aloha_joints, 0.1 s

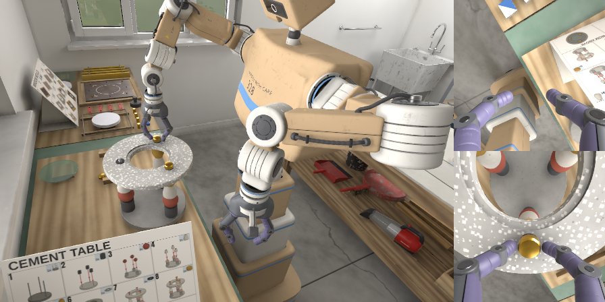R joints 117 8 -131 93 -52 24 -154, 418 -156 1066, 0 0 -100, 84 -54 1, 31, tips 0 -24 146, 0 23 147. L joints 128 56 -128 119 -75 14 -58, 332 380 1102, 0 -1 -100, 90 -43 1, 42, tips 0 29 146, 0 -29 146. Torso joints 640. Base. Camera 572 700 1634, -38 -72 -59, -91 41 8
[2.227, 0.984, -2.239, 2.071, -1.308, 0.250, -1.016, 0.33, 0.000, 0.029, 0.146, 0.000, -0.029, 0.146, 2.036, 0.140, -2.288, 1.623, -0.905, 0.418, -2.684, 0.25, 0.000, -0.024, 0.146, 0.000, 0.023, 0.147, 0.640, 0.000, 0.000, 0.000]

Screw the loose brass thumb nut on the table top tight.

[2.227, 0.984, -2.239, 2.071, -1.308, 0.250, -1.016, 0.34, 0.000, 0.030, 0.146, 0.000, -0.029, 0.146, 2.026, 0.147, -2.271, 1.616, -0.928, 0.413, -2.588, 0.20, 0.000, -0.022, 0.146, 0.000, 0.020, 0.147, 0.640, 0.000, 0.000, 0.000]
